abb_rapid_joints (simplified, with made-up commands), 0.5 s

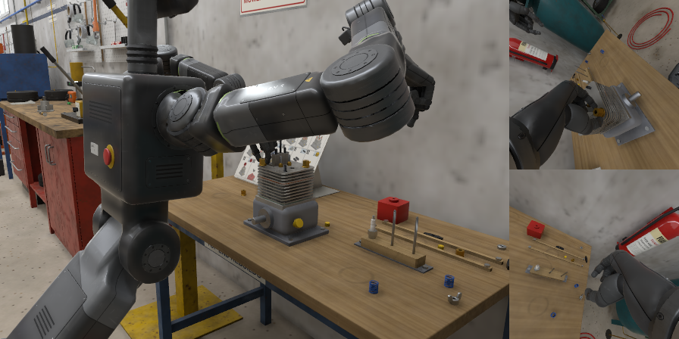R joints 149 78 -114 119 -96 89 -128, 412 -377 1113, 0 0 -100, 97 -26 0, 15, tips 15 26 124, 15 68 125, 6 43 74, -10 41 66, -21 40 59. L joints 120 41 -111 128 89 -38 -3, 371 34 970, 26 2 -97, -4 100 1, 9, tips 15 -30 125, 15 -65 126, 6 -43 72, -10 -40 65, -21 -39 58. Torso joints 252. Base. Camera -352 -892 1233, 58 78 -24, 80 -60 -1
T_ROB_R: MoveAbsJ [149.0,78.1,-114.0,118.6,-96.3,88.8,-127.6], v10, fine, tool0;
T_ROB_R: g_MoveTo 14.5;
T_ROB_R: Set_thumb [14.6,25.9,124.0];
T_ROB_R: Set_index [15.0,67.7,125.2];
T_ROB_R: Set_middle [6.4,43.2,74.2];
T_ROB_R: Set_ring [-9.7,40.6,65.6];
T_ROB_R: Set_little [-21.0,39.5,59.2];
T_ROB_L: MoveAbsJ [119.8,41.1,-111.1,128.1,89.3,-38.1,-3.1], v10, fine, tool0;
T_ROB_L: g_MoveTo 8.7;
T_ROB_L: Set_thumb [15.4,-30.2,124.6];
T_ROB_L: Set_index [15.1,-65.2,125.8];
T_ROB_L: Set_middle [6.3,-42.8,72.3];
T_ROB_L: Set_ring [-9.9,-39.8,64.6];
T_ROB_L: Set_little [-21.4,-39.3,57.9];
Set_torso [252.3];
Set_base [0.0,0.0,0.0];

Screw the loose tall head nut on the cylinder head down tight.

T_ROB_R: MoveAbsJ [149.1,78.1,-113.9,118.6,-96.2,88.9,-127.6], v10, fine, tool0;
T_ROB_R: Set_thumb [14.7,25.8,124.0];
T_ROB_R: Set_index [14.8,67.3,125.2];
T_ROB_R: Set_middle [6.3,43.3,74.5];
T_ROB_R: Set_ring [-9.7,40.5,65.7];
T_ROB_R: Set_little [-20.7,39.5,59.3];
T_ROB_L: MoveAbsJ [115.3,39.9,-104.9,132.0,72.6,-48.7,24.0], v50, fine, tool0;
T_ROB_L: g_MoveTo 0.0;
T_ROB_L: Set_thumb [16.2,-48.8,118.3];
T_ROB_L: Set_index [18.0,-46.4,119.3];
T_ROB_L: Set_middle [6.2,-43.2,71.2];
T_ROB_L: Set_ring [-10.0,-39.8,63.1];
T_ROB_L: Set_little [-20.3,-39.1,56.2];
Set_base [-0.1,0.1,0.0];
